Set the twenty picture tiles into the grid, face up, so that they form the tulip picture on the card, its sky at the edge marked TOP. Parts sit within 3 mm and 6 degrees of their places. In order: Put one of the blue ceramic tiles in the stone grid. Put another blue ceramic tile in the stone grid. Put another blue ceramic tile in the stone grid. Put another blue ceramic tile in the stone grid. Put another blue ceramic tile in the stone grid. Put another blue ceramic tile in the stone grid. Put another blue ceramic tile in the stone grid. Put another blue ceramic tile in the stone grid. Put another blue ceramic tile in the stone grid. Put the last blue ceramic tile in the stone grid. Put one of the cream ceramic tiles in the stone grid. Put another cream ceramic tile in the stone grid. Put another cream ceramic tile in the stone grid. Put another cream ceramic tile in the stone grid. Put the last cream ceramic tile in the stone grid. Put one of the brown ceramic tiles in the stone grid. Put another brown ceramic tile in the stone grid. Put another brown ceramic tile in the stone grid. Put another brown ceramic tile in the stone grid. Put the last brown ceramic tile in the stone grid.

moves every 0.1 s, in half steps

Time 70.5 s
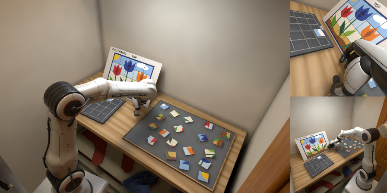C539 R495704467489599500492499600031t522530657i523603659m509562605r486557594l470555585e442603367

R602502480498552499500
R606502504498554499500
R599502525498552499500
R592500542500552497500
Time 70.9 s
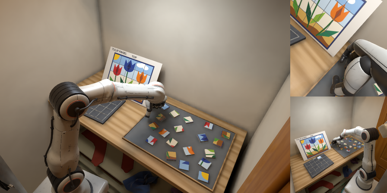C539 R517704468488599504532501595031t522530657i523603659m509562605r486557594l470555585e446604369

R582500555501550496500
R570500563501548496500
R559502564501544496500
R545506558501536496500
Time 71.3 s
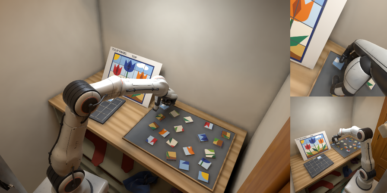C539 R534704480489599507564502577031t522530657i523603659m509562605r486557594l470555585e453608378

R534512549501528496500
R523514535501520496500
R511514522501510496500
R504510511503504497500
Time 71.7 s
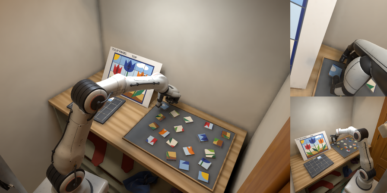C539 R539707488491599509575501566031t522530657i523603659m509562605r486557594l470555585e456611384

R500506503501502498500
hold
R499500502
hold
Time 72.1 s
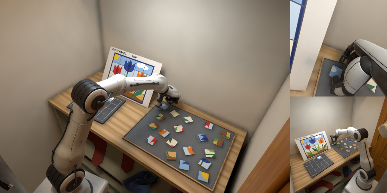C539 R540707488492599509576500565031t522530657i523603659m509562605r486557594l470555585e456611384

R499510502
R499522502
R499528502
R499524502
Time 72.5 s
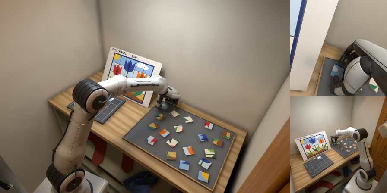C539 R540711489492599509576500565031t522530657i523603659m509562605r486557594l470555585e457612386

R498520499
R498512499
R500506500
hold
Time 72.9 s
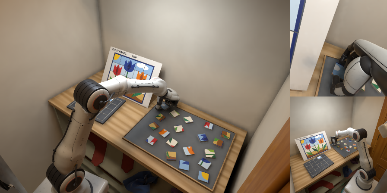C539 R539714489492599509576500565031t522530657i523603659m509562605r486557594l470555585e458613386

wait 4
R498500499
hold
hold
R498502499
hold
Rt501504498i500496498
Rt502505498i501495498
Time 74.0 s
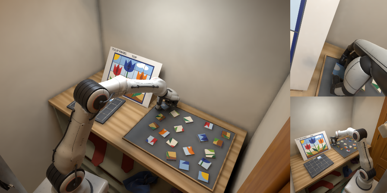C539 R539714489492599509576500565030t522531656i523602658m509562605r486557594l470555585e458613386

hold
Ri501496499
Rt500501500i501495500
Ri500499500
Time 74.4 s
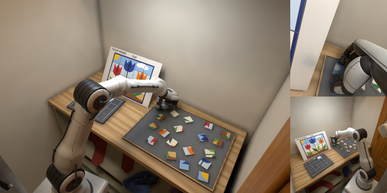C539 R539714489492599509576500565024t524534655i524597657m509562605r486557594l470555585e458613386

Rt500504499i500498499m500500499r500500499l500500499
Rt500507498i500496498m500500496r500500496l500500497
R498498499t501508498i501494498m500499495l501500496
R498490499t500507498m500500495r500500496l501501496
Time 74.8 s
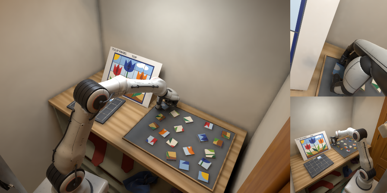C539 R539713489492599509576500565023t524535655i524597657m509562601r486557590l470556581e457613386

R498482496t500508498m500500495r500500496l501501496
R489474485i501493497m500500496r500500496
R476472472500496500500m500500496r500501496l500501497
R461470460500494500500m500500496r500501496l500501497
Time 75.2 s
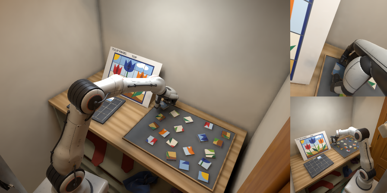C539 R536708485492599510575500566023t524535655i524597657m509562595r486557585l470557577e454610382

R444474448500492500500m500500496r499501496l500501497
R424484445499488502500m500500496r499501496l500501497
R407494449499486502500
R396500466499486502500m500502498r500502498l500501498
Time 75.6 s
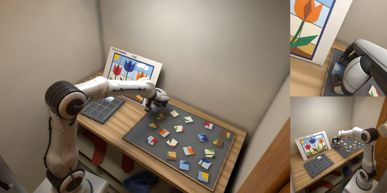C539 R518704473492599510569498573023t524535655i524597657m509562591r486558581l469558573e442604369

R391502485497486503500
R391502509497486503500
R392502527497486503500m500501499r499502499
R395502543497486503500
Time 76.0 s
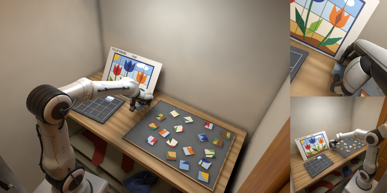C539 R494704476491599508561499579024t524535655i524597657m509564589r486560580l469559572e433602361

R400502552499486502500
R402502556500488503500
R402502559500488503500
R411502554500488503500
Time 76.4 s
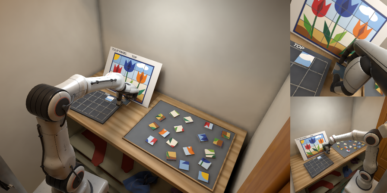C539 R473704488491599506554500584025t524535655i524597657m509564589r485561580l469559572e432602363

R419504547502488504500
R434510533502490504500
R454514521502494501500
R471514513502496501500
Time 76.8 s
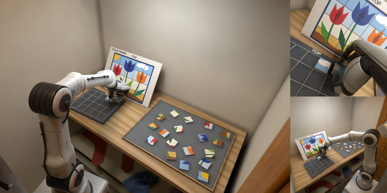C539 R460706495490599505549500587025t524535655i524597657m509564589r485561580l469559572e432602367

R485512506
R493506502
hold
hold
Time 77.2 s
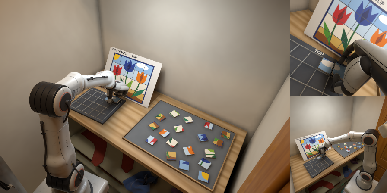C539 R459707495490599506548500588025t524535655i524597657m509564589r485561580l469559572e432602368

hold
R503508500
R504514501500498497500
R503518500498498496500
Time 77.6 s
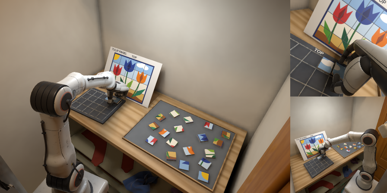C539 R460709495491599505547500588025t524535655i524597657m509564589r485561580l469559572e432602369

R501514498
R500510500
R500508500
hold
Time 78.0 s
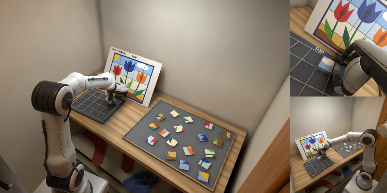C539 R460711495491599505547500588025t524535655i524597657m509564589r485561580l469559572e432603370

hold
R501502498
hold
hold
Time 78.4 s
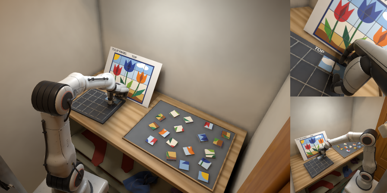C539 R460711495491599505547500588025t524535655i524597657m509564589r485561580l469559572e432603370

R500502500498500499500
Rt500504499i500497499
Rt500501500i500500501
Rt500499500i500501500
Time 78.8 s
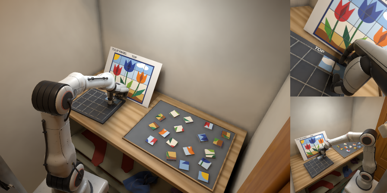C539 R460711495492600504547500588025t524535655i524597657m509564589r485561580l469559572e432603370

Rt500498500i500502500
Rt500497500i500503500
Ri500503500m500498506r500499502l501498504
Ri500501499m500497510r500497509l500498504
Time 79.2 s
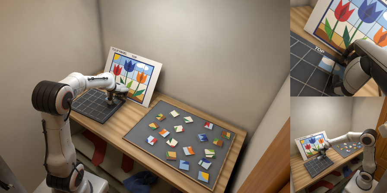C539 R460711495492600504547500588028t524532655i524601657m509563593r486560581l469558574e432603370

Rt500500499m500497511r500499507l501497505
Rm500500509r500499504l501499507
Rm500501506r500500503l501500505
Rr500500503l500501504
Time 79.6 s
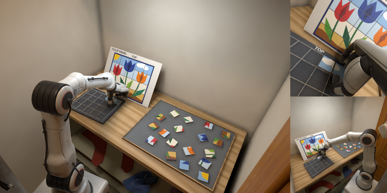C539 R460711495492600504547500588027t524533654i524600656m509562603r486558588l469556581e432603370

Rm500500502r500500503l500500503
Rr500500503
R501496498t499498502i499502502l501499501
R500488497r500499502l501499501
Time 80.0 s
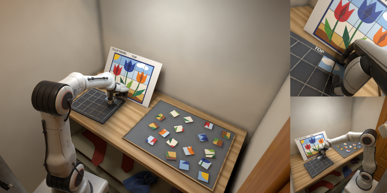C539 R460710495492600504547500588029t523532656i523601657m509562605r486558592l469556584e432603370

R507478495r500499502
R516472490
R535474480
R554484469
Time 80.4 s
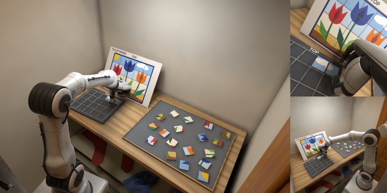C539 R465705492492600504547500588030t523531656i523602658m509562605r486557594l470555585e432602367

R570494459
R584498452
R590500447
R592502446498496499500
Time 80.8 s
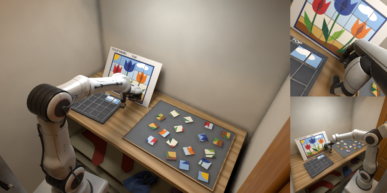C539 R483704482491599505547500588030t523531656i523602658m509562605r486557594l470555585e433602363

R594502446498490496500
R592502449498484496500
R593502447498482496500
R593502447498482496500
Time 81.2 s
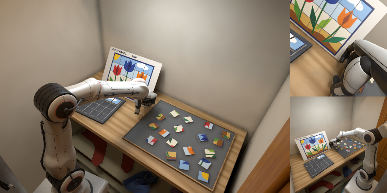C539 R501704472492600504538500593030t523531656i523602658m509562605r486557594l470555585e437602364

R593502447498482496500
R593504447497482497500
R592504446497484497500
R590504447498484496500
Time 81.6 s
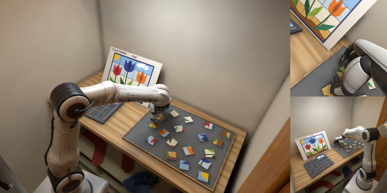C539 R524704459494600502523500597030t523531656i523602658m509562605r486557594l470555585e446604367

R590502447498482496500
R593502447498482496500
R592502449497484497500
R593502447497484497500
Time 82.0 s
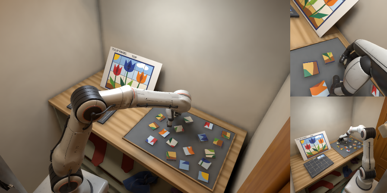C539 R545704448496600500509500600030t523531656i523602658m509562605r486557594l470555585e459608370

R592502446500482497500
R590502447500482497500
R593504447500484497500
R593504447498484496500
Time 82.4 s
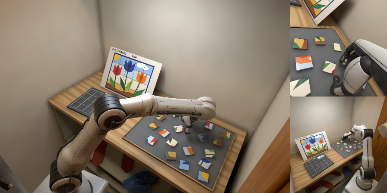C539 R563704438498600501497499600030t523531656i523602658m509562605r486557594l470555585e476617371

R586504449498484496500
R579502454498484499500
R569508461498486499500
R554514469500490497500
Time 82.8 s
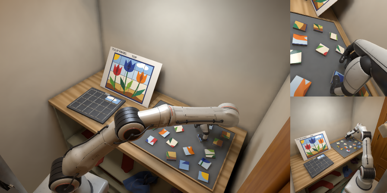C539 R582705427499600500484500599030t523531656i523602658m509562605r486557594l470555585e492630370

R535516480500494497500
R520514488
R508510496
hold
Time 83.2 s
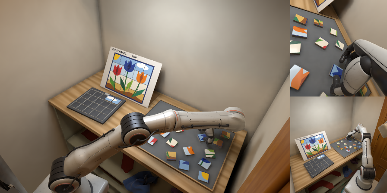C539 R587707424500600500482500598030t523531656i523602658m509562605r486557594l470555585e497637370

hold
hold
hold
R498500499500498500500
R497500500
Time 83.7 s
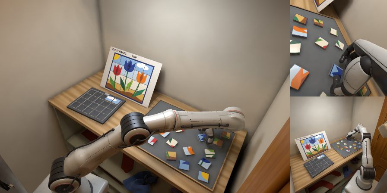C539 R587707424500600500482500598030t523531656i523602658m509562605r486557594l470555585e497637370

R499502502
hold
hold
hold
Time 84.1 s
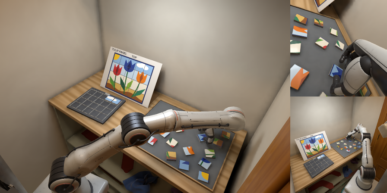C539 R587708425500600500481500598030t523531656i523602658m509562605r486557594l470555585e498637370

R498512499
R498524499500502500500
R497528500
R497522500
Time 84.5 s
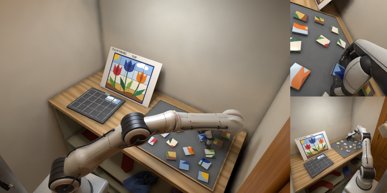C539 R587712425500600500482500598030t523531656i523602658m509562605r486557594l470555585e498637370

R500514500
R500510500
hold
hold
